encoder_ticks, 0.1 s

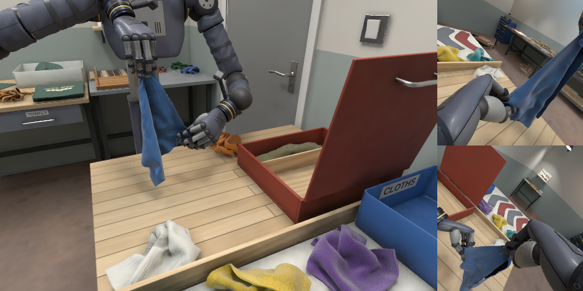R joints 70 39 -64 131 43 -91 64, 483 -74 1158, 16 6 -99, 95 26 17, 0, tips 13 45 122, 22 47 124, 3 54 126, -13 46 122, -28 49 109. L joints 18 21 -28 93 80 -53 14, 492 -5 973, -32 -82 -47, -93 37 0, 0, tips 13 -41 124, 22 -48 125, 4 -50 127, -12 -47 122, -28 -49 109. Torso joints 809. Base. Camera 1165 -195 1304, -81 37 -46, 41 91 1
2847,2491,1324,3536,2542,1014,2779,0,13,45,122,22,47,124,3,54,126,-13,46,122,-28,49,109,2250,2287,1730,3109,2961,1448,2204,0,13,-41,124,22,-48,125,4,-50,127,-12,-47,122,-28,-49,109,809,0,0,2048

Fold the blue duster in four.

2823,2524,1342,3538,2557,1053,2774,0,20,75,106,18,28,114,4,42,120,-13,47,122,-28,50,109,2253,2312,1731,3140,2934,1442,2235,0,20,-76,105,18,-29,115,5,-38,120,-12,-47,122,-28,-50,109,809,0,0,2048
